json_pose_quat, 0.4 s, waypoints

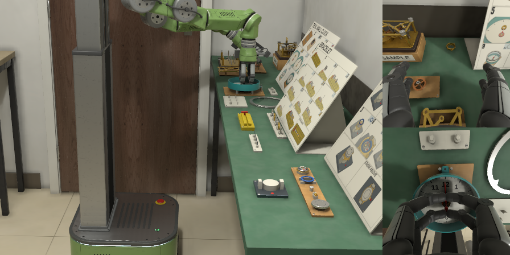R 497 13 39, 0 -1 -100, 0 -100 1, 0, tips 18 -6 130, 18 5 130, -18 7 130, -18 -7 130. L 591 329 95, 82 -3 -57, -4 -100 0, 126, tips 18 79 144, 18 -79 144, -18 -79 144, -18 79 144. Base. Camera 268 -2130 587, 0 94 -33, 100 0 2
{"right": {"position": [0.497, 0.013, 0.039], "rotation": [0.003, 1.000, 0.002, -0.001], "gripper": 0.000, "thumb": [0.018, -0.006, 0.130], "index": [0.018, 0.005, 0.130], "middle": [-0.018, 0.007, 0.130], "ring": [-0.018, -0.007, 0.130]}, "left": {"position": [0.591, 0.329, 0.095], "rotation": [0.010, 0.886, -0.016, 0.462], "gripper": 0.126, "thumb": [0.018, 0.079, 0.144], "index": [0.018, -0.079, 0.144], "middle": [-0.018, -0.079, 0.144], "ring": [-0.018, 0.079, 0.144]}, "base": [0.000, 0.000, 0.000]}

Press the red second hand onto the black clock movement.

{"right": {"position": [0.497, 0.013, 0.038], "thumb": [0.018, -0.003, 0.129], "index": [0.018, 0.000, 0.128], "middle": [-0.018, 0.001, 0.127], "ring": [-0.018, -0.002, 0.127]}, "left": {"thumb": [0.018, 0.078, 0.144], "ring": [-0.018, 0.079, 0.143]}}
